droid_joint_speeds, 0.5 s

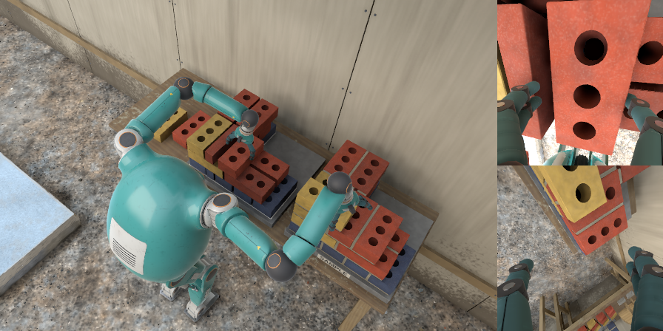R joints 101 134 -60 105 -79 97 -155, 308 -596 466, 26 -26 -93, 85 -39 35, 126, tips 0 -75 146, 12 74 147, -12 74 147. L joints 119 31 -86 89 -79 91 -8, 451 -11 242, 0 19 -98, -1 -98 -19, 114, tips 0 68 145, 12 -63 147, -12 -63 147. Torso joints 437. Base. Camera -492 -709 1704, 49 34 -80, 60 -80 4

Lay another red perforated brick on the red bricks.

[0.00, 0.00, 0.01, 0.00, 0.00, 0.01, 0.00, 0.00, 0.000, 0.000, 0.000, 0.000, 0.000, 0.000, 0.000, 0.000, 0.000, -0.01, 0.06, 0.01, 0.07, -0.01, 0.00, 0.00, 0.17, 0.000, -0.013, 0.001, 0.000, 0.000, 0.000, 0.000, 0.000, 0.000, -0.001, 0.000, 0.000, 0.000]
